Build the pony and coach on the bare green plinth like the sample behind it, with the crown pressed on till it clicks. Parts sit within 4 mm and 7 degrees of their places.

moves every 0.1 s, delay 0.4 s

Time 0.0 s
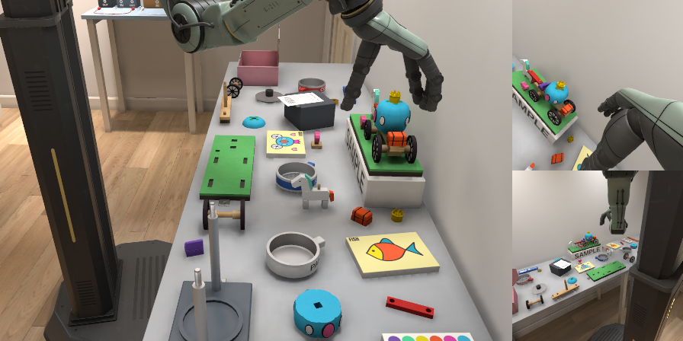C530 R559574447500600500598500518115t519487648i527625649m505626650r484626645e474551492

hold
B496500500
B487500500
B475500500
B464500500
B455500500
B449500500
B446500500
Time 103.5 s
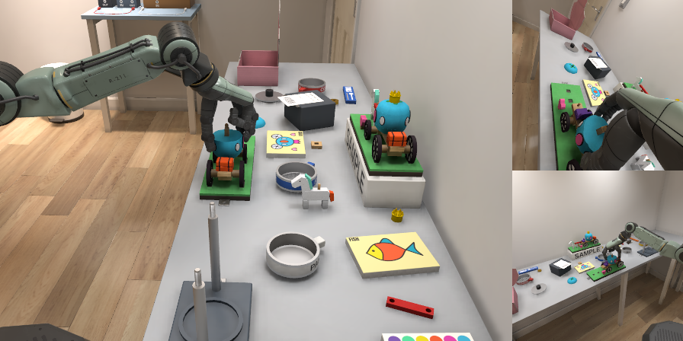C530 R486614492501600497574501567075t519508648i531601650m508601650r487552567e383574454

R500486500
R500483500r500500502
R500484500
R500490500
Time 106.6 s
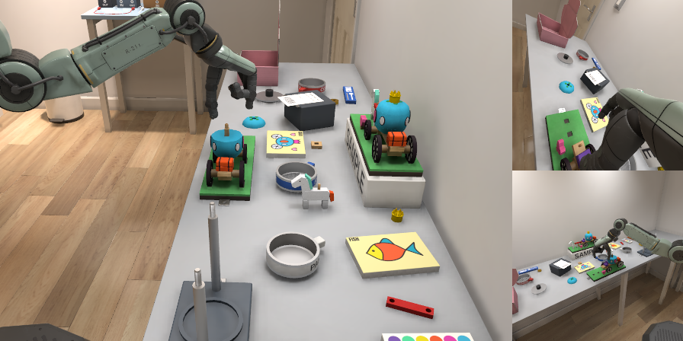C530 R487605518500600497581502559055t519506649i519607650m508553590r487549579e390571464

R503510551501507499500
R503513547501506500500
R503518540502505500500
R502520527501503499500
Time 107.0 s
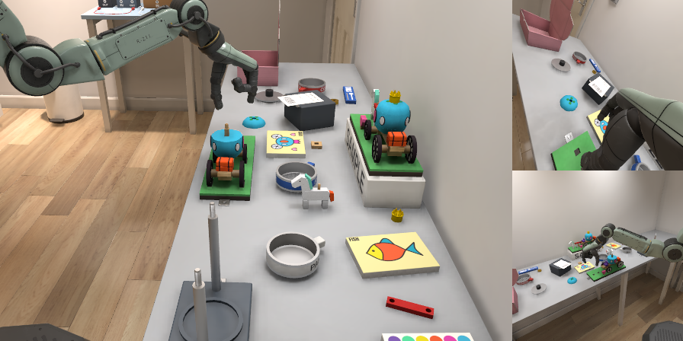C530 R489609540500600498587501549049t520510649i520603650m508552589r487549580e394566475

R501521513501502499500
R500515504
R500507499
hold
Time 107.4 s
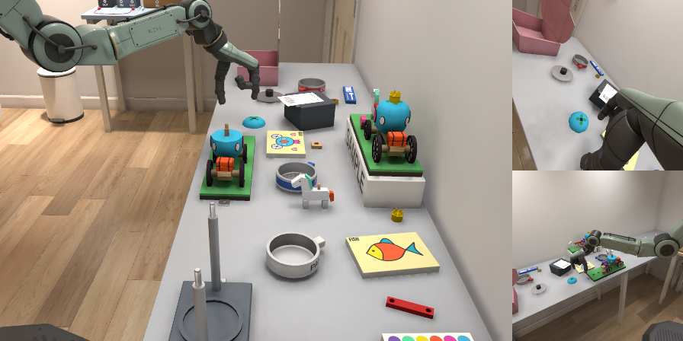C530 R490615561499600500592501540051t519509648i519604650m508552590r487549580e400559488

hold
hold
hold
hold
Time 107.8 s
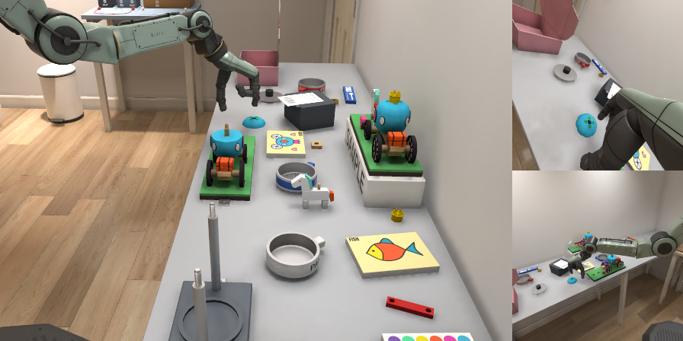C530 R490621564500600500592500538051t519509648i519604650m508552590r487549580e401557491

R500500499
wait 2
R499501500
R499507502
R499513503
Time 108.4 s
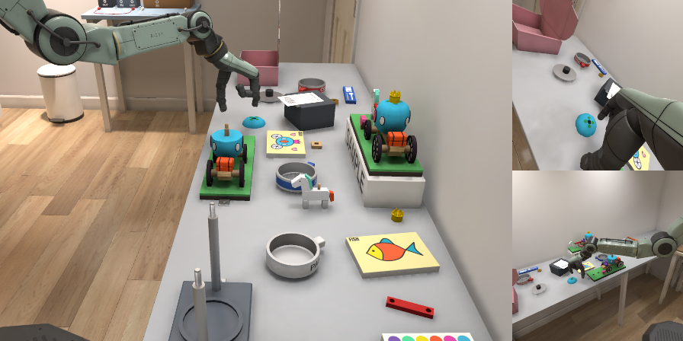C530 R490621564500600500592500538051t519509648i519604650m508552590r487549580e400557490

R499518504
R499520504499499500500
R499517503
R500511501
R500505500
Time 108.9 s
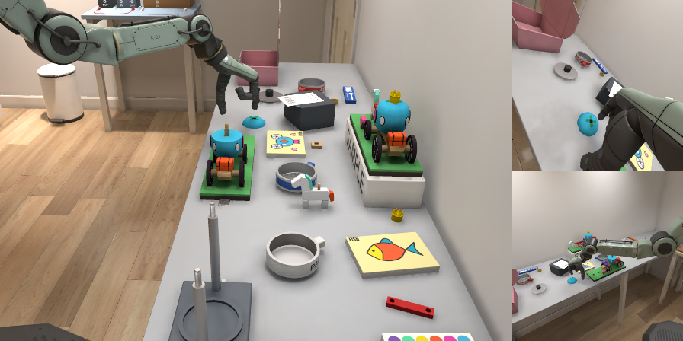C530 R490624564500600500592500538051t519509648i519604650m508552590r487549580e401557491

R499503499
hold
hold
R494502499i500500501
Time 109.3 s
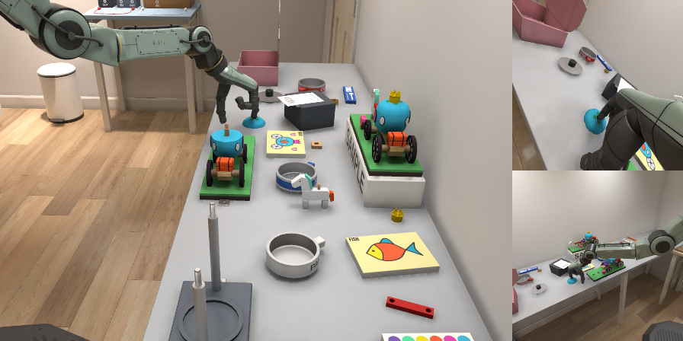C530 R490631566500600499592500539050t519508648i519604650m508552590r487549580e402555493

R488502499
R480502499
R474501500
R471501501i501498500
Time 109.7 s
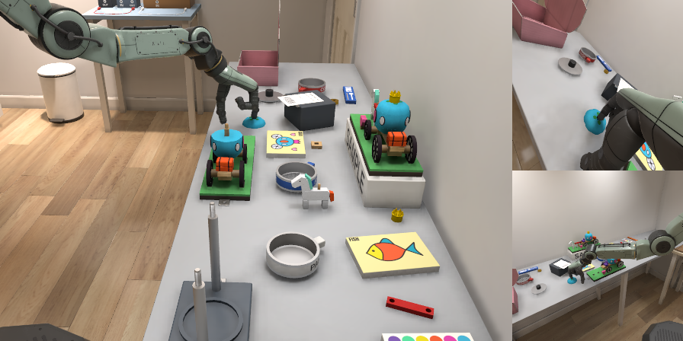C530 R490631566501600500592499539050t519508648i519603650m508552590r487549580e402555493

R470501501
R471501501i501498500
R473502500
R477501500i500498500
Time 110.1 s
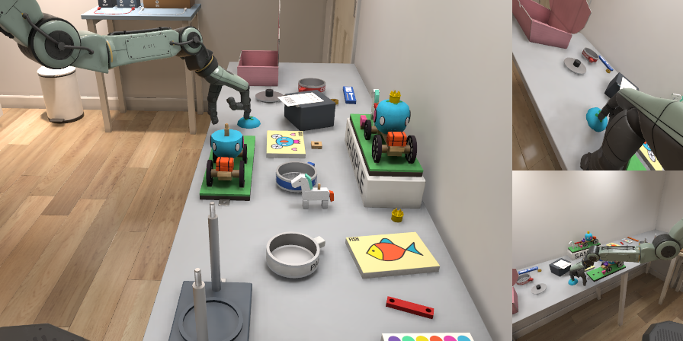C530 R484631566501600500592500539051t519509648i519605650m508552590r487549580e396560490

R482501501
R486501501
R488501500
R489501500
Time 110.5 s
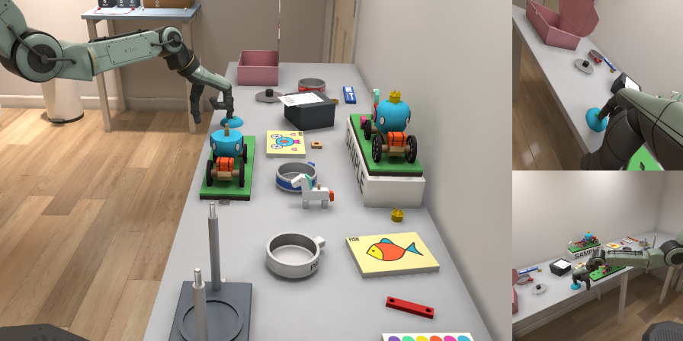C530 R470631566501600500592499539051t519509648i520604650m508552590r487549580e387566486

R491501500
R495501500
R498500500
R500495500500501500500
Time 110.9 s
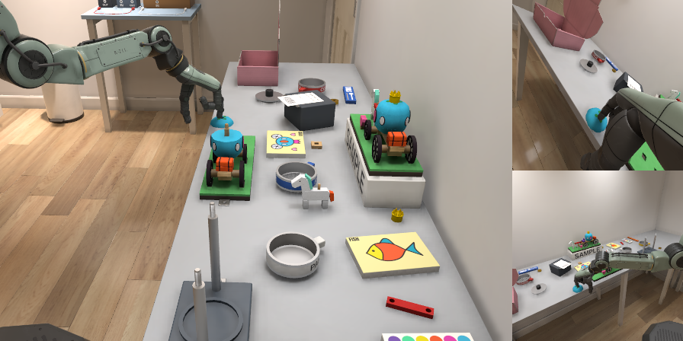C530 R464631566501600500592500539051t519509648i519604650m508552590r487549580e383568484

R502490501500503500500
R506491502501507498500
R511495503501512496500i500501500
R514500503501515495500
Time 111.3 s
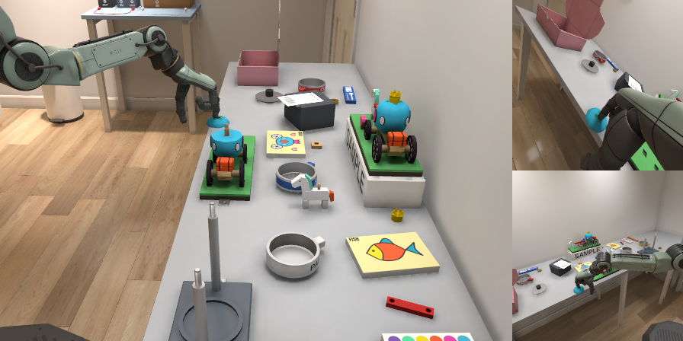C530 R461631566500600500592500539050t519509648i519604650m508552590r487549580e382569483

R515502504500517495500
R514503503500517495500
R513501504501515494500
R510501503501512495500
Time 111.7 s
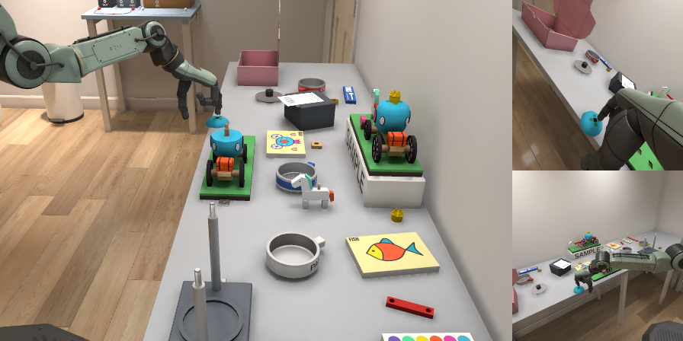C530 R464628567503600501596497529050t519509648i520603650m508552590r487549580e382568485

R507500502500508497500
R504501500500504499500
R501500500
hold
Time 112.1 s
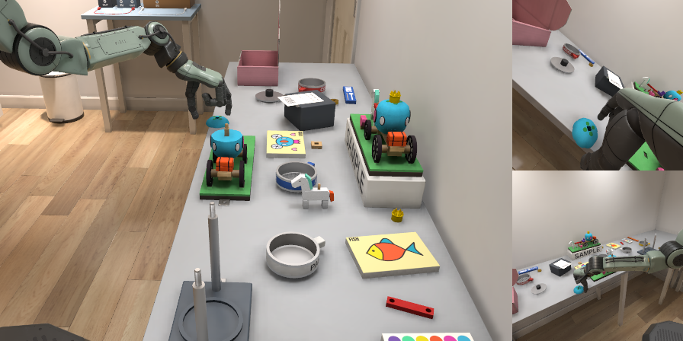C530 R470629568511599500599489504050t519509648i520603650m508552590r487549580e385563493

hold
hold
hold
R500500500500497500500
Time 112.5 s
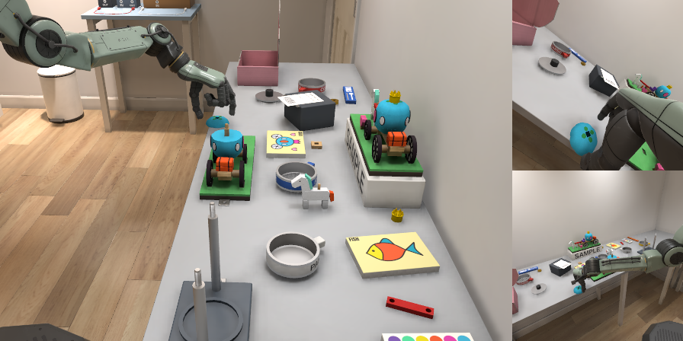C530 R473629569514599499599486496050t519509648i520603650m508552590r487549580e387561496

R501501500500494500500
R501501501500490500500
R501501502500487499500
R501502502500485499500
R501503502501484500500
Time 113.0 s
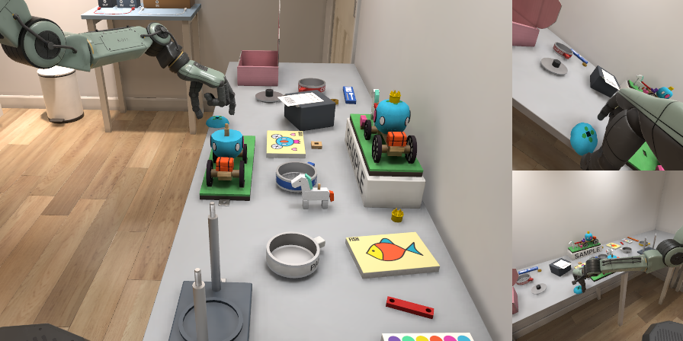C530 R473629569514599500599486500050t519509648i520603650m508552590r487549580e386561496

R501502502501485500500
R501504501500487500500
R500509501500491500500
R500514500501495500500
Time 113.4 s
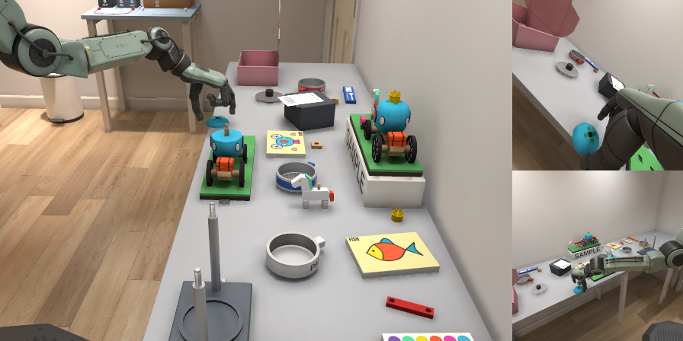C530 R473630570514599502597486520050t519509648i520603650m508552590r487549580e385564491

R500514500
R500512500
R500506500
hold
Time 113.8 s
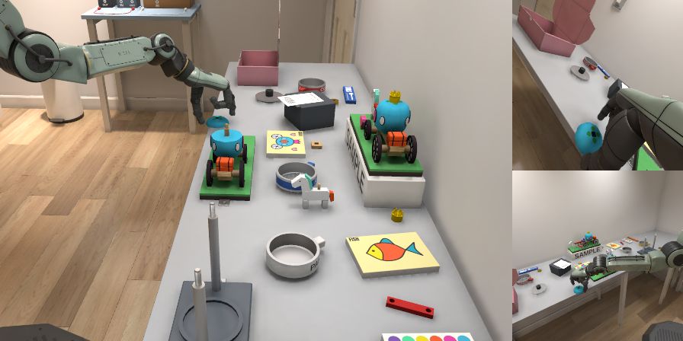C530 R473632571514599504592486535050t519509648i520603650m508552590r487549580e386565487

hold
R500501500
hold
hold
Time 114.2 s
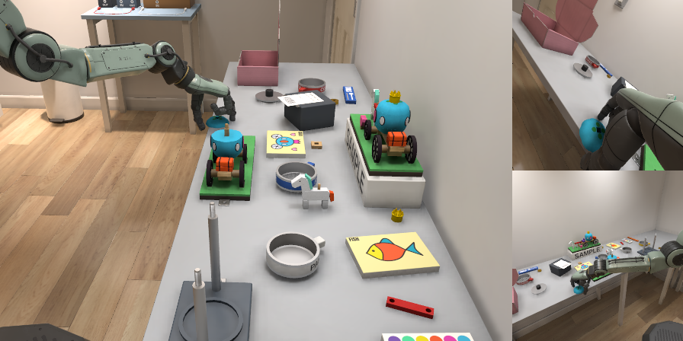C530 R473637571514599506592485537051t519509648i520604650m508552590r487549580e386565488

Rt500504500i500497500
Rt500506500i500496500
Rt500506500
Rt500505500i500495500
Rt500504500
Rt500504500i500495500
Rt500504500i500495500
hold
